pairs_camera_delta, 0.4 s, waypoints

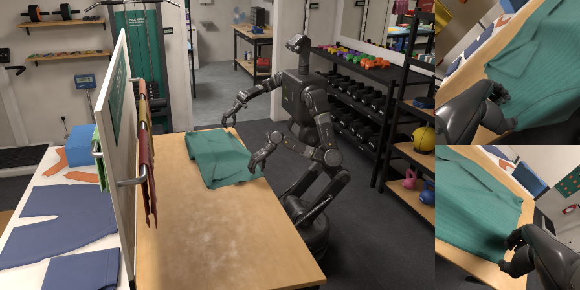R 85 -131 2455, 3 90 44, -97 13 -20, 30, tips 15 25 124, 21 70 126, 4 69 126, -13 70 122, -27 72 109. L 222 139 1966, 4 90 44, 98 -11 15, 40, tips 15 -19 125, 21 -74 125, 4 -74 125, -13 -75 122, -28 -77 109. Base. Camera 1837, -3 -90 -44

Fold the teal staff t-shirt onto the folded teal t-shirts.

R: grip=+1 thumb thumb_x=+0 thumb_y=-1 thumb_z=+0 index index_x=+0 index_y=+0 index_z=+0 middle middle_x=+0 middle_y=+0 middle_z=+0 ring ring_x=+0 ring_y=+1 ring_z=+0 little little_x=+0 little_y=-1 little_z=+0 | L: position x=-3 y=+17 z=+8 grip=+1 thumb thumb_x=+0 thumb_y=+0 thumb_z=+0 index index_x=+0 index_y=+0 index_z=+0 middle middle_x=+0 middle_y=+0 middle_z=+0 ring ring_x=+0 ring_y=+0 ring_z=+0 little little_x=+0 little_y=-1 little_z=+0 | base forward=+0 left=+0 turn_left=+0.0
